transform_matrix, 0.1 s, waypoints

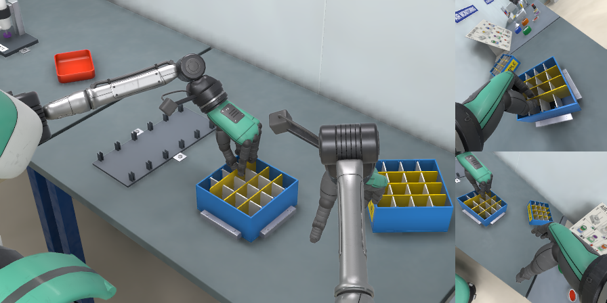R 521 -263 1026, -15 11 -98, 98 18 -13, 96, tips 15 -12 123, 21 106 124, 4 106 125, -13 107 122, -28 104 102. L 641 30 880, -1 -9 -100, -17 98 -8, 0, tips 15 -39 124, 17 -51 125, 6 -45 63, -10 -43 56, -22 -42 51. Base. Camera -129 -658 1739, 57 54 -62, 67 -74 -2
right matrix: -0.163 0.975 -0.150 0.521 0.977 0.181 0.112 -0.263 0.136 -0.128 -0.982 1.026; gripper: 0.096; thumb: 0.015 -0.012 0.123; index: 0.021 0.106 0.124; middle: 0.004 0.106 0.125; ring: -0.013 0.107 0.122; little: -0.028 0.104 0.102
left matrix: -0.985 -0.171 -0.007 0.641 -0.170 0.982 -0.087 0.030 0.021 -0.084 -0.996 0.880; gripper: 0.000; thumb: 0.015 -0.039 0.124; index: 0.017 -0.051 0.125; middle: 0.006 -0.045 0.063; ring: -0.010 -0.043 0.056; little: -0.022 -0.042 0.051
base: 0.000 0.000 0.000

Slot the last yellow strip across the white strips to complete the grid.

right matrix: -0.151 0.978 -0.142 0.521 0.980 0.167 0.110 -0.263 0.132 -0.122 -0.984 1.026
left matrix: -0.985 -0.171 -0.005 0.640 -0.170 0.982 -0.087 0.030 0.020 -0.085 -0.996 0.869; thumb: 0.017 -0.048 0.121; index: 0.018 -0.044 0.123; ring: -0.011 -0.043 0.056; little: -0.021 -0.041 0.051
